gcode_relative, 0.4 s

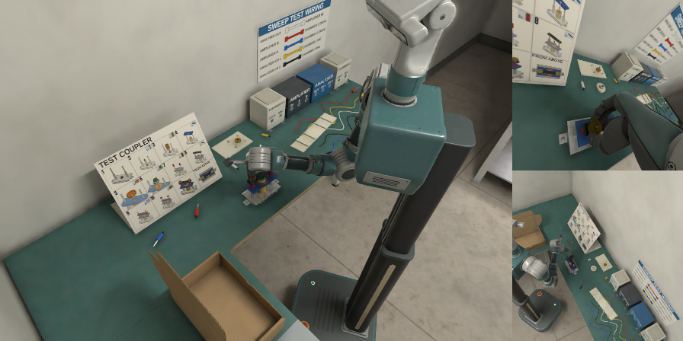R 443 -110 131, 1 1 -100, 37 -93 -1, 20, tips 14 28 124, 24 62 125, 6 63 125, -10 43 56, -22 42 50. Base. Camera 167 746 1113, 20 -66 -72, -96 -29 0

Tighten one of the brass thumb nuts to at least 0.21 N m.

G91 G1 X0.4 Y0.3 Z-0.1 A-0.1 B-0.1 C4.8 S22.1
M100 (thumb) -4.9 -23.7 7.7
M100 (index) 1.8 11.8 3.6
M100 (middle) -0.4 10.2 4.0
